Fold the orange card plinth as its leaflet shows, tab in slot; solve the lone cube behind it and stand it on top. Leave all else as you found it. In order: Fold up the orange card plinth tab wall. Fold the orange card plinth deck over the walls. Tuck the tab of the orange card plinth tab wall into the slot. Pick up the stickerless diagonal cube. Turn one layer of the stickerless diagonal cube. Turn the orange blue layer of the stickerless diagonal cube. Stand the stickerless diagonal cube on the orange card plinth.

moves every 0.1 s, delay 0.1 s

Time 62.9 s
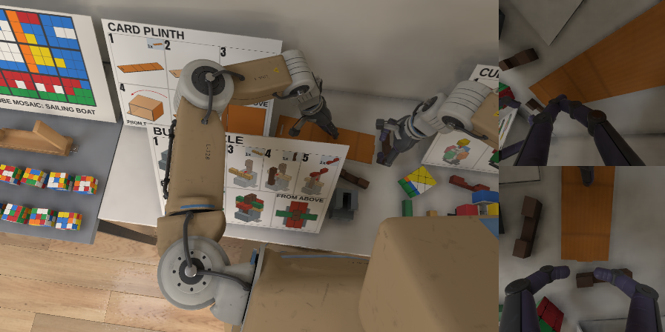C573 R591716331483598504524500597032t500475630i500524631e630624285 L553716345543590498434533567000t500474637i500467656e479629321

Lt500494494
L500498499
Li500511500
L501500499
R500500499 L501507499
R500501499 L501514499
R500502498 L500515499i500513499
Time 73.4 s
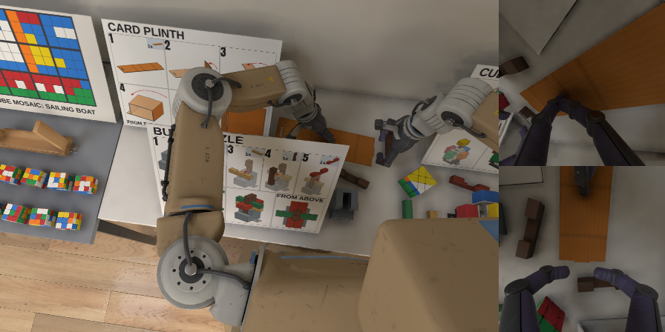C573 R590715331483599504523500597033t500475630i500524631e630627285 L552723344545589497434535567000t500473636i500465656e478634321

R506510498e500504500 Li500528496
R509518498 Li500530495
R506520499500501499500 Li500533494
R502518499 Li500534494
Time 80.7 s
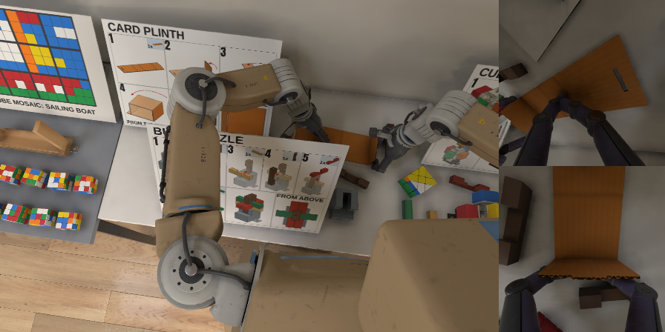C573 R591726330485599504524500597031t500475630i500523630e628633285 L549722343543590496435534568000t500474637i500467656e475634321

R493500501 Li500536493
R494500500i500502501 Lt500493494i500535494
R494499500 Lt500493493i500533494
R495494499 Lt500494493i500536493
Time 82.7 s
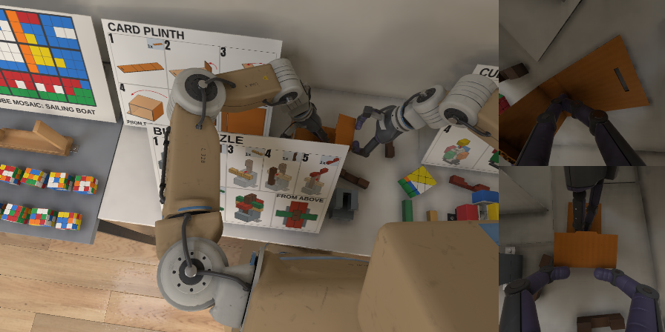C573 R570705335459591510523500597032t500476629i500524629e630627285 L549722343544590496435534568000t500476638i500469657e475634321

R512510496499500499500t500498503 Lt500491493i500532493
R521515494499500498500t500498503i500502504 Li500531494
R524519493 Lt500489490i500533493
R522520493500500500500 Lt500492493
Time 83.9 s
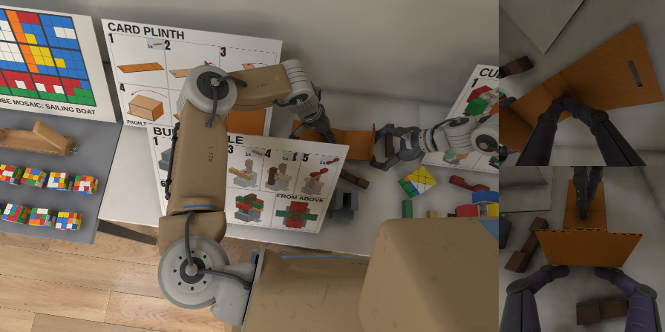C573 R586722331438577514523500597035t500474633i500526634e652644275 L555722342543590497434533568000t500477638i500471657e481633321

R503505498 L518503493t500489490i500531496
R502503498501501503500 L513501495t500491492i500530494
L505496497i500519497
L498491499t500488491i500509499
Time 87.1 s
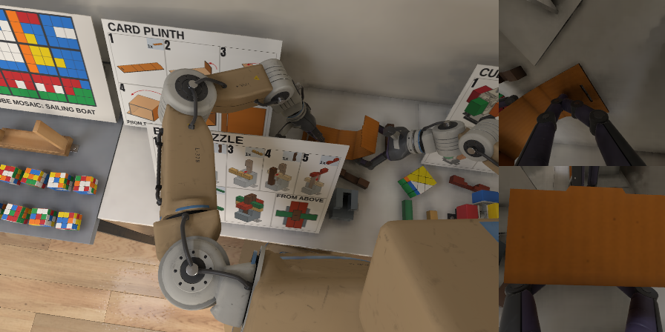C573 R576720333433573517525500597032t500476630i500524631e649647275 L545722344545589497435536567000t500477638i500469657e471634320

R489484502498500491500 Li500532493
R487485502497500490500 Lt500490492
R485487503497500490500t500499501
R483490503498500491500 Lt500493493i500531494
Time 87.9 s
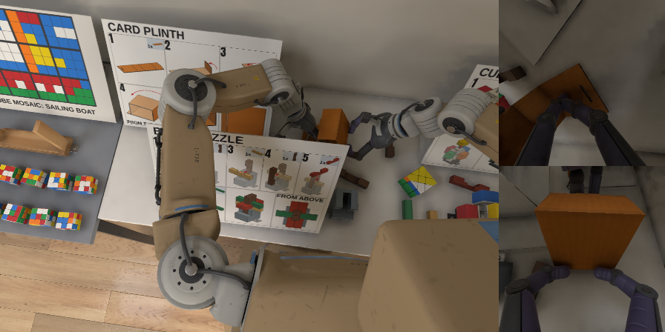C573 R567712335450586513524500597032t500476630i500524631e634635284 L545722344545589497435536567000t500476638i500468657e471634320

R522511493503500509500 Lt500491492
R525517489503500512500e536520482 Lt500491493i500532493
R522516487504499511500 Lt500489491
R518504487505496508500 Lt500492494i500532493
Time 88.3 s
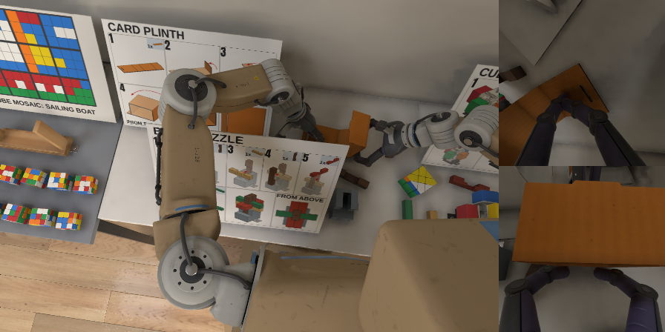C573 R575717333439578516525500597033t500475630i500524631e645641279 L545722344545589497435536567000t500476638i500469657e471634320

R514493487507494504500t500501500 Lt500492493i500531494
R512487489507493502500 L499507498i500534493
R513488488508492502500 Lt500493493i500531494
R518489485510489501500 Lt500492492i500532495
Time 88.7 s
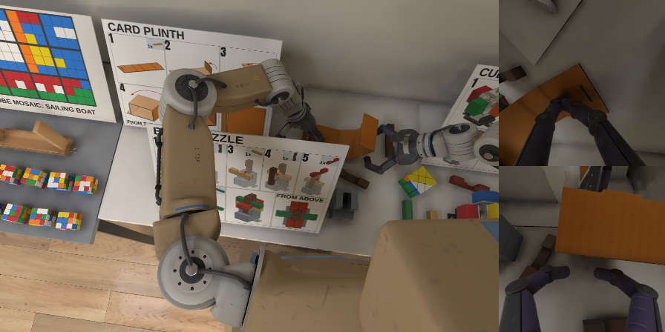C573 R581715328434573518517492598032t500476630i500524631e655643273 L545722344545589497435536567000t500475637i500469657e471634320

R520492484510489499500 Li500534494
R513495490507493499500 Lt500492493
R504498497502497500500 Lt500492493i500533494
Lt500491492i500532493
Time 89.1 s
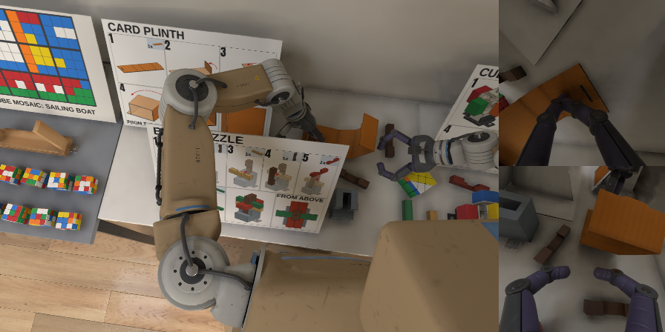C573 R587713323432571518505480598032t500476630i500524631e663641267 L545722344545589497435535567000t500476638i500469657e471634320

Lt500493494
Rt500501501i500500501 Lt500492494
Rt500510506i500501509 Lt500491492i500531494
Rt500529510i500496518 Li500533493
Rt500545507i500491521 Lt500493493i500531494
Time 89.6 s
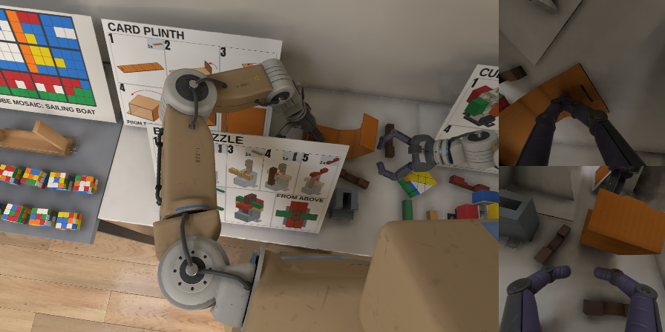C573 R587713323432571517505481598030t500478632i500525634e663641268 L546722344545589497435536567000t500476638i500469657e471634320

Rt500552494i500482514 Lt500492493i500533494
Rt500539486i500487506 Lt500491492i500531495
Ri500487501 Li500533494
Rt500516488i500484500 Lt500493493i500531495
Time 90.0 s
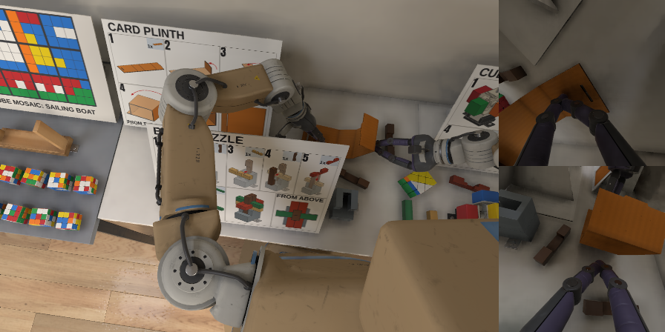C573 R587713323432571517505481598000t500523643i500531657e663641268 L545722344545589497435536567000t500476637i500469657e471634320

Rt500513489i500483500 Lt500492493i500532494
R501497498500500499500t500513488i500483500 L501506497t500491492
R505494498499500496500t500514487i500487500 L506504496t500490492
R510491498499500494500t500515486i500489500 L512502495t500492494i500532493
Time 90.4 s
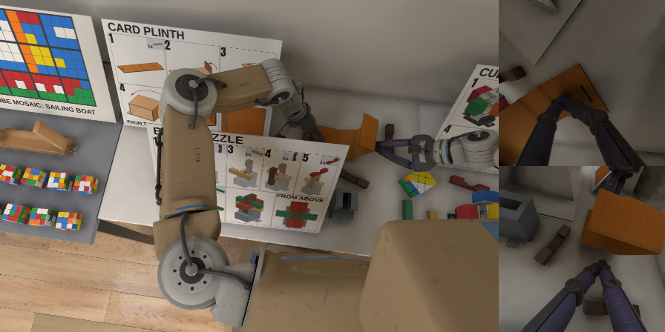C573 R587712323432571517505481598000t500522643i500534658e663640268 L546722344545589497434536567000t500477638i500469657e471634320

R515490496t500515486 L520502493t500491493e522499502
R519489494t500516485 L525502492t500490491i500531494
R521490493t500513487i500489500 L527503492t500492492i500527496
R519491494t500515485i500490500 L526503492t500491492i500523497
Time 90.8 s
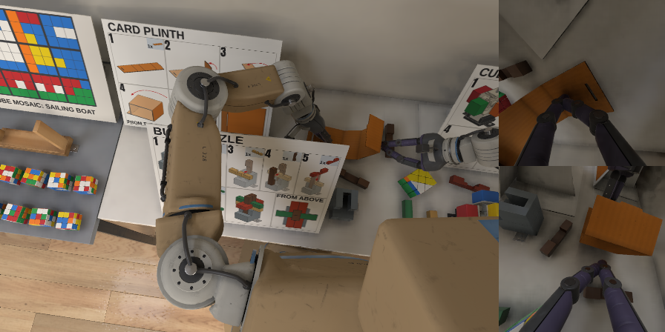C573 R592709322436575517504482598000t500522642i500534658e666636266 L552722342544590497434534567000t500477638i500471657e477633321

R514494496t500514485 L521503492t500489490i500521498
R508496497t500512487i500491500 L515502494t500489490i500523497
R500497499t500514486 L507498496t500487488i500525497
R496497500t500516484i500492500 L501492499502502501500t500490491i500528496
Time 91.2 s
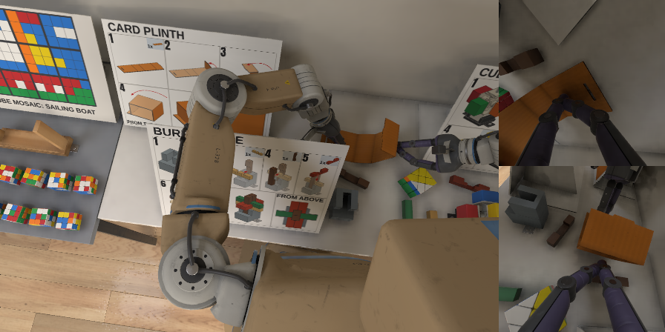C573 R599707321436575517504481598000t500521641i500534658e669634263 L561722340544590497434534567000t500478638i500470657e484634321

R494498500t500512488 L498486502504508501500i500516498
R494498500t500511489i500492500 L496482506506515501500t500489491i500512499
R495499499i500492500 L494484507508522502500t500487489i500511499
R496499500t500510490i500493500 L493487509510526502500t500491493i500512498
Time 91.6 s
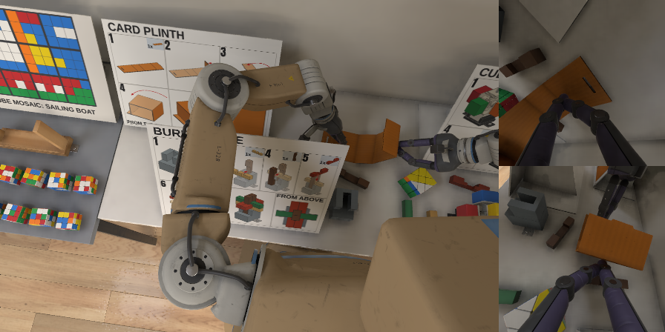C573 R597706321436575516504482598000t500521640i500534658e669634263 L560718341542591497441530575000t500478638i500469657e485630321

Rt500511490 L492490510511529502500t500491493i500513498
Rt500510491i500494500 L491494509511530502500t500493494
Rt500511490i500494500 L490499508510531502500t500493494
Rt500510491 L490502507510530502500t500493494i500516497
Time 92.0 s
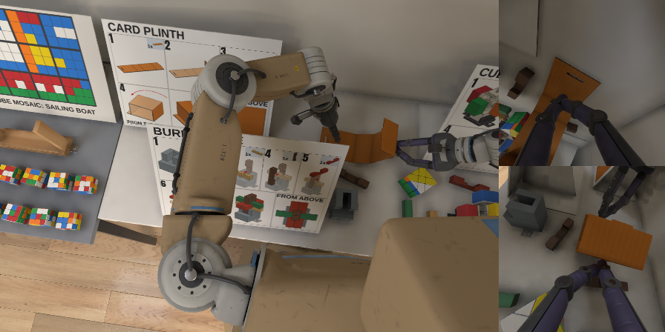C573 R596706321436575516504482598000t500521640i500534658e668634264 L557714345538592494475516595000t500476637i500468657e488624321

Rt500511491 L492504506509528501500t500491494
Rt500514488 L494504504507523501500t500492493i500513499
Rt500511491i500494499 L496502501504513500500t500493494
Rt500512490i500493499 L498500499t500493494
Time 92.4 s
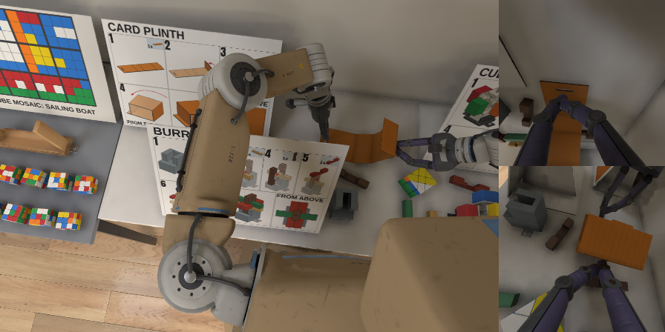C573 R596706321436575516504482598000t500521640i500534658e668634264 L554716348533594492513504599000t500474637i500468656e492623321

Ri500493499 Lt500492493i500515499
Rt500511492i500492498 Lt500494495i500514499
Rt500512491i500492498 Lt500492493
Ri500493498 Lt500494495i500518497
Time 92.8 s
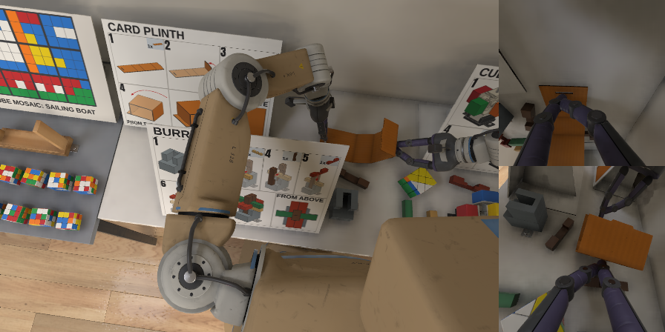C573 R596706321436575516504482598000t500521640i500533658e668634264 L554716348534594492517503599000t500474637i500467656e492623321

Rt500512490i500490498 Lt500494494i500514499
Rt500507494i500487498 Li500514499
R498499499t500507493i500488499
Rt500505494i500489500 L498499498t500494494
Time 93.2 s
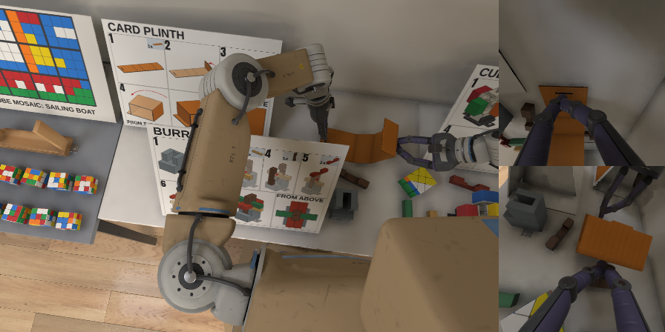C573 R596706321436575516504482598000t500526638i500533656e668635264 L554716348534594492516503599000t500475637i500468656e492623321

Rt500506494 Li500514500
Rt500506494
Lt500492493i500514499
Rt500508492 L499499499t500492493
Rt500507493 L498502498t500493494i500514498
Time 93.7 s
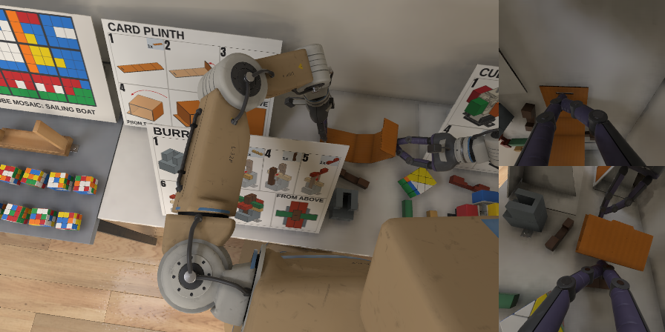C573 R596706321436575516504482598000t500524638i500532656e668635264 L554716348534594492516503599000t500476637i500468657e491623321

Rt500507493i500488500 L496506497500499500500e502502500
Rt500509492i500490500 L495508497t500491493i500515497
Rt500507493i500490500 L497508498t500492493i500516498
R489492501499499495500t500508492i500490500e488488514 L498507498t500492493i500513499
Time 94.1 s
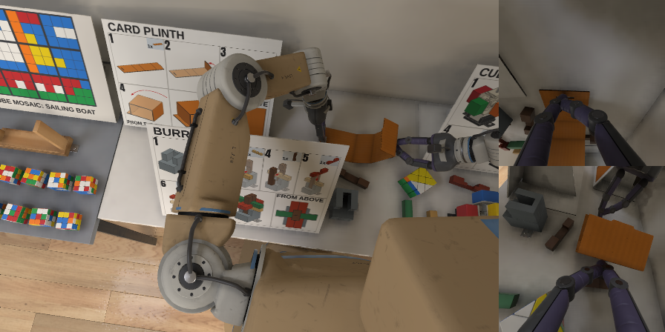C573 R596707321436575516504482598000t500524638i500532657e668635264 L553719347533594492515503599000t500475637i500468656e491623321

R475484504497499489500t500509492 L499508498t500494494i500515499
R465481507496499485500t500507493i500490499 Lt500492493i500517499
R463486507496500484500t500508493i500491499 L498509498t500493493i500520499
R466493507497500486500i500491499 Lt500494494i500523499
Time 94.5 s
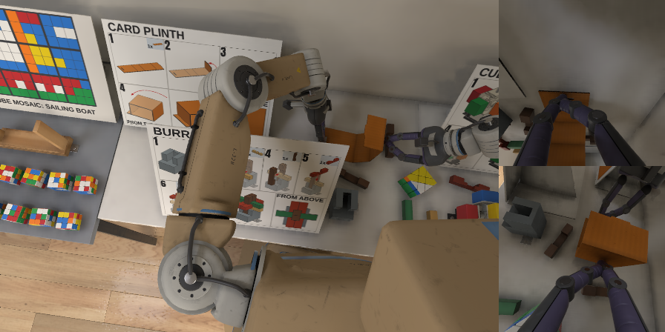C573 R588702323445583513501485599000t500524638i500533657e660628272 L553719348534594491516504599000t500474636i500468656e492624321

R469499506498500490500t500509492i500490499 Li500526497
R474503505499500494500t500509493 Lt500491492i500527496
R479506504i500489499 L499509498t500491492i500529495
R485507503t500507495i500488498 Lt500488490i500531493
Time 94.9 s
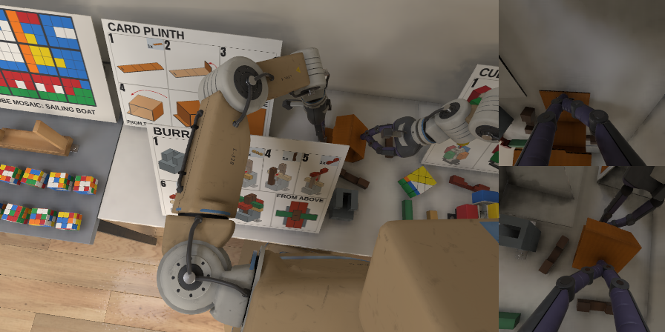C573 R576702326458590510499488599000t500525637i500532657e643624282 L553719347534593490516505599000t500477638i500469657e492624321

R489506502t500508493i500490499 Lt500491493i500533492
R494504500t500507494i500489499 Li500536491
Rt500508492i500490500 Lt500491492i500538491
Rt500506494 Lt500492493i500534493
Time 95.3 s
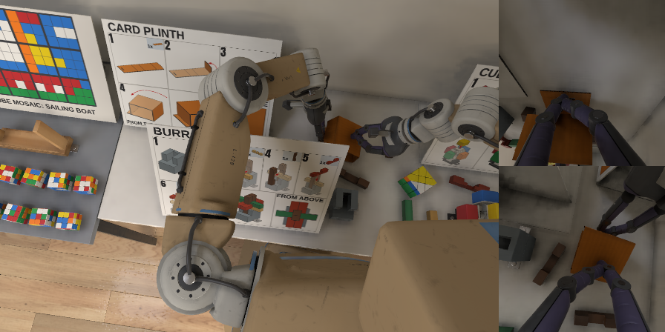C573 R572704327459591510499488599000t500525637i500533656e638625283 L553719347534593489516505599000t500476638i500470656e492624321

Ri500487500 Lt500491491i500533494
Rt500508493i500484499
Rt500510490i500482498 Lt500492492i500534494
Rt500507493i500481498 Li500531496
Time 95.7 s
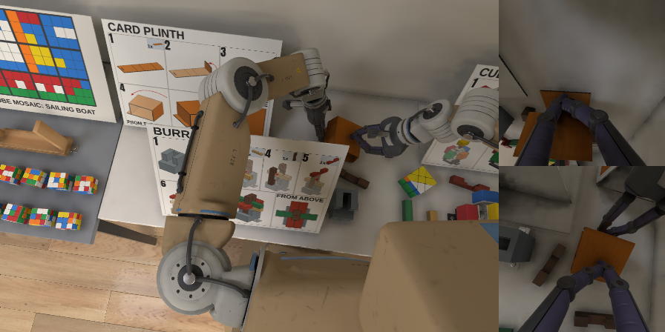C573 R571704327459590511499488599000t500525637i500532657e638626283 L553719347534593489516505599000t500477638i500470657e492624321

R500501500t500508493i500486498 Lt500490491i500531494
R499502500i500488499 Lt500489491i500530494
R498504500t500507494i500491499 Li500529494
R499505500t500508492 Lt500487489i500530493
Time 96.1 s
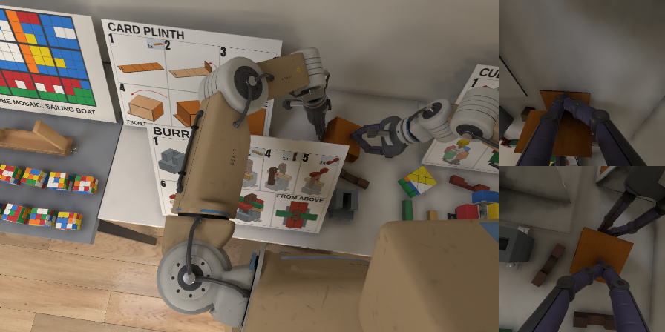C573 R571705327459590511499488599000t500525637i500532656e638626283 L553719347534593489516505599000t500478638i500470657e492624321

R500506499t500508493i500488499 Lt500491492i500530494
R501505499t500510490i500490500 Lt500491492i500531494
R501505499t500508492i500487500 Lt500490491
R501504500 Lt500490491i500530496
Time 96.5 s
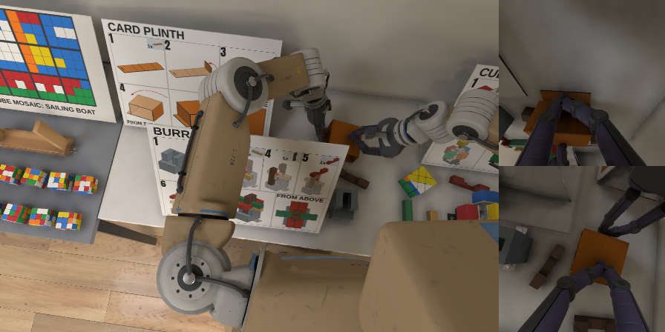C573 R571707327459590510499488599000t500525637i500533656e637627284 L553719347534593489516505599000t500477638i500470657e492624321

Rt500508493i500482499 L500508499504500505500i500531496
R501502499t500507494i500482498 L502508498505500511500t500488489i500530495e524504495
Ri500479497 L503508497506500515500t500490492i500529494e533505492
Rt500509493i500478497e497497501 L503508497506500515500i500528494e536506491
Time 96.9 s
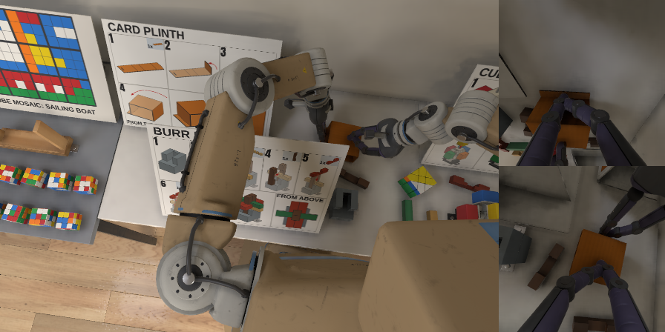C573 R571707327458590511499487599000t500524637i500532657e637628284 L553719348528595491515505599000t500479639i500470658e496624320

R501502498t500508494i500474495 L502508498506500511500t500489491i500530493e527505491
R501503498t500508493i500473495 Li500530494e512507496
Ri500470494 Lt500490491i500531494
Rt500507493i500469495 Lt500488489i500530495
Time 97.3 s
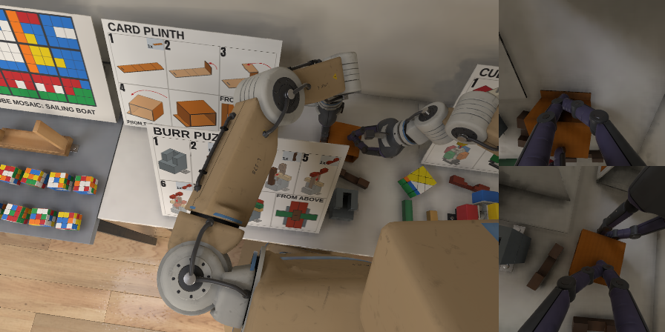C573 R571708328458590511499487599000t500525638i500531656e637627284 L554719347514599495515503599000t500477638i500470657e507624317

R501499498t500508492i500465493 Lt500491491i500531495
R502495497i500467494 Lt500490491i500531496
R502490497t500508492i500477498 Li500530495
R501486498t500510491i500490500 Lt500490492i500529494
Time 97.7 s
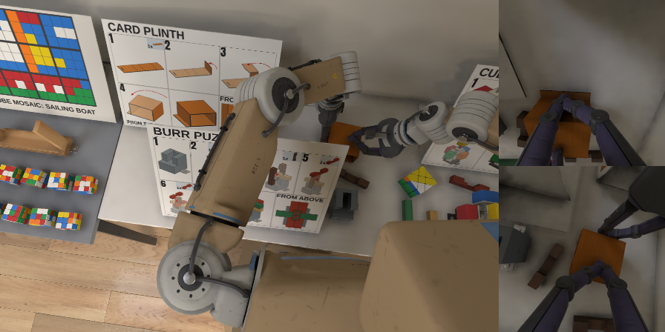C573 R571707327459590511499488599000t500523638i500529657e637626284 L554719347514599495515503599000t500478638i500470658e507624317

R501489499t500510490i500492501 Li500528494
Rt500509491i500493500 Lt500488491i500530493
Rt500510491 Lt500491492i500530494
Ri500491500 Lt500491492i500531494
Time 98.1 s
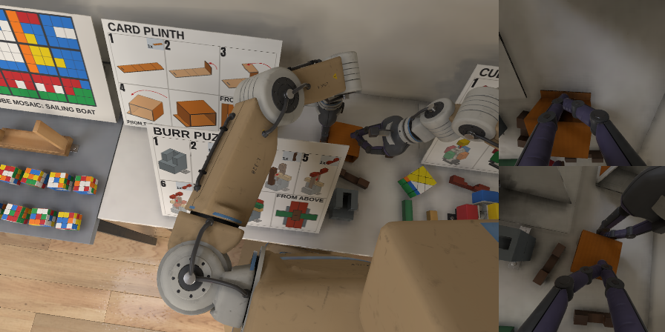C573 R572703327459590510499488599000t500523637i500534658e638624283 L554719347514599495515503599000t500478638i500471657e507624317

Rt500510492 Lt500491491
R503490498500500499500i500491499 L499506499t500490491i500531495
R507477497500500498500t500508493 L499502500502500498500t500491492i500531496
R515466495499500497500t500507494i500489499 L497497500502500496500t500490491i500530496
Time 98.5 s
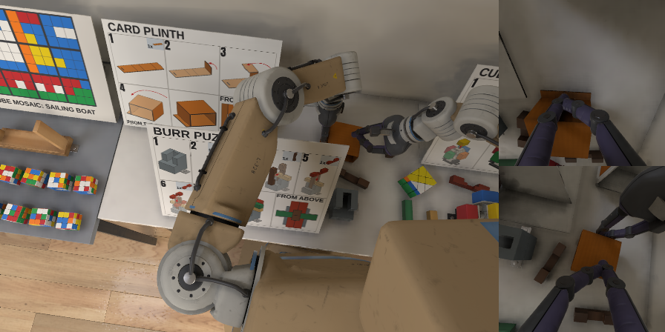C573 R573701327459591510499488599000t500524637i500535657e638623283 L554719347514599495515503599000t500478638i500471657e507624317

R521462494499500495500t500508494i500489499 L494492500501500494500i500529496
R525462492498500494500t500510491i500489499 L492477500500500493500i500516498
R525465491498499494500t500507494 L491462500499499493500t500488490i500508499
R522471492498499495500t500507494i500488498 L491451500499497494500i500507499
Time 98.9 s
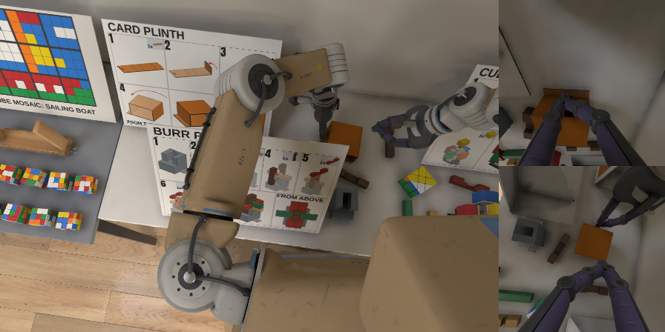C573 R582687325465593509498490599000t500526637i500534657e643613281 L552713348522597495515502599000t500479639i500470658e498621319

R516480495499500496500i500489499 L493447500498495496500t500487489i500511498
R509488496499500497500t500508494i500487498 L494444500497494496500t500491494i500513498
R504495497t500506495i500489499 L496446499496493497500t500492494
Rt500507495 L497446498495491496500t500491493i500514498
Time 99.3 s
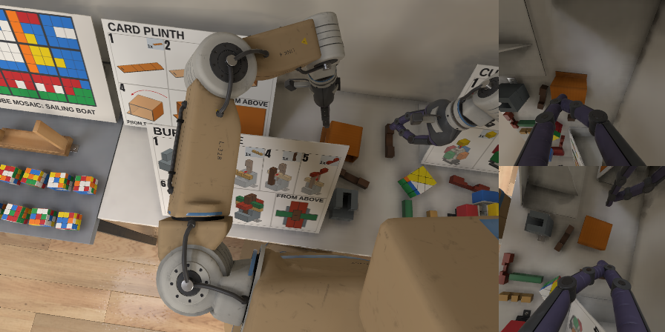C573 R587680323470595508497491600000t500526637i500533656e645607278 L549692348529596494508504600000t500475637i500468657e487609319

R500499499 L499445496494490495500t500494495i500516497
Rt500506495 L499445494492489493500t500493494i500514498e487478493
Rt500506494 L500445493491488491500t500492494i500513499e486481493
Ri500488500 L500448492491488491500t500494495e484485493
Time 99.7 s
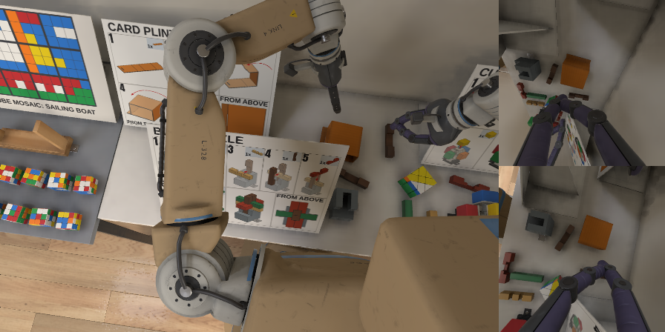C573 R588680323470595507497491600000t500527637i500534656e645606278 L549669347538592491493512599000t500475637i500468656e481599317

L500453493492489491500t500493493
L501460494493490492500
Ri500488499 L501471495494493494500i500514500
L501483496496496497500
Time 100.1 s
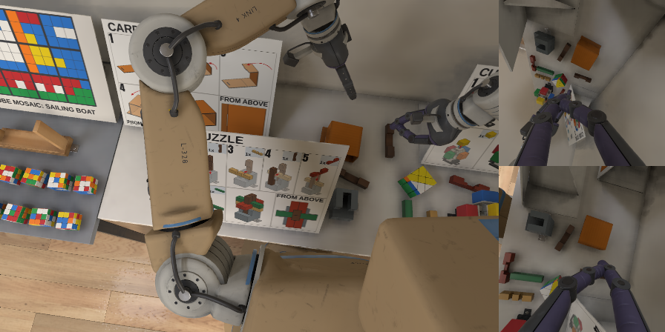C573 R587680323470595507497491600000t500526637i500534656e645606278 L550652345550586488481524595000t500474636i500467656e473594314

Ri500486498 Li500514499
Ri500488499 L500498498t500492493i500516498
Rt500506495
Lt500490491i500514498
Lt500493495
Rt500506494 Lt500493495
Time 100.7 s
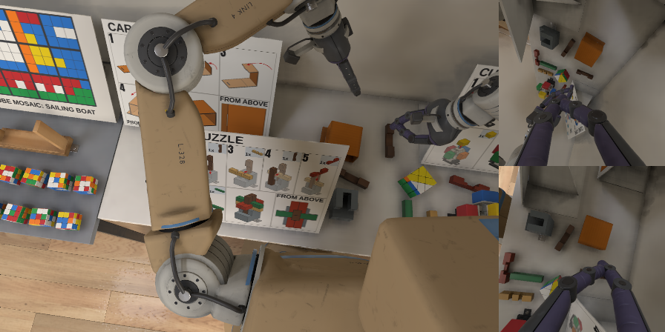C573 R587680323470595507497491600000t500527637i500534656e645606278 L550649344552585487479527594000t500474637i500467656e472593314

R501499498i500488500 L501500498t500493494i500514499
Lt500494494
Ri500488500 L501499498
Ri500486499 Lt500493493
Ri500488499 Lt500495494i500514500
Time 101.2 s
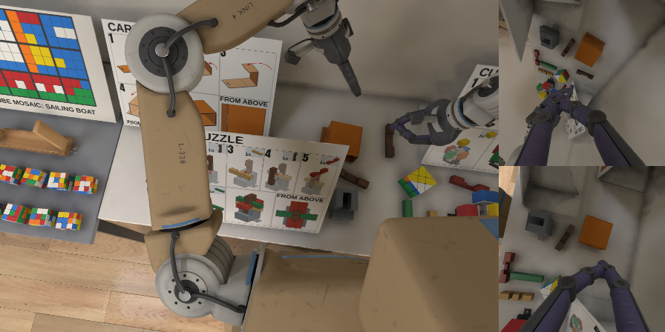C573 R588680323470595507497491600000t500526637i500534657e645606278 L550649344551585487479527594000t500474637i500467656e473593314

Rt500504496i500486499
Rt500489507i500498500 Lt500494495i500515499
Rt500459518i500521498 Lt500491493i500514498
Rt500426517i500541492 Li500513498
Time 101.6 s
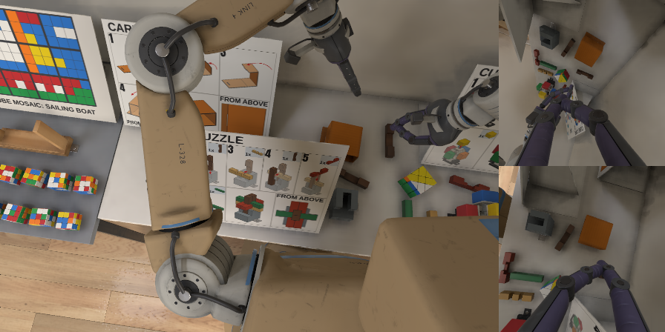C573 R588680323470595507497491600000t500519641i500533656e645606278 L550649344551585487479527594000t500476637i500468657e473593314

Rt500413501i500544489 Lt500491493i500515498
Rt500440492i500528491 Lt500494495i500514498
Rt500472492i500511495 Lt500494494i500514499
Rt500490496i500502499 Lt500493493
